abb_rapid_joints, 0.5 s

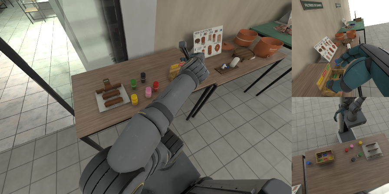R joints 78 -47 13 138 43 26 32, 290 -263 411, 84 -20 -50, -21 -98 4, 44, tips 13 11 104, 18 68 105, 3 68 105. Torso joints 539. Base. Camera 3 122 703, 52 -30 -80, -50 -86 0
MoveAbsJ [78.2,-47.3,13.5,137.5,43.3,25.8,32.2], vmax, fine, tool0;
g_MoveTo 43.6;
Set_thumb [13.0,11.4,104.0];
Set_index [17.7,67.7,105.2];
Set_middle [3.5,67.5,104.8];
Set_torso [538.7];
Set_base [0.0,0.0,0.0];

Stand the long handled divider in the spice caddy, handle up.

MoveAbsJ [60.0,-21.7,6.3,115.0,42.0,37.9,15.9], vmax, fine, tool0;
g_MoveTo 44.0;
Set_thumb [13.1,11.1,104.1];
Set_index [17.7,67.9,105.2];
Set_middle [3.4,67.0,104.9];
